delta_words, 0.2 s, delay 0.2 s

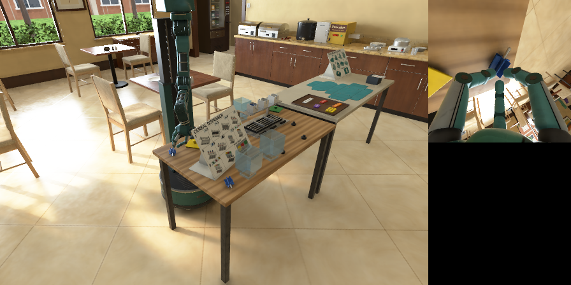R -256 805 1345, -48 87 -11, -85 -50 -19, 17, tips 0 -17 152, 15 9 152, -15 8 153. Base. Camera 1613, -1 51 86, 100 2 0

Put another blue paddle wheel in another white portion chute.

R left 9 down 15 near 1 tipaway 0 close 1t500500500i500500500m499500500 B500500500
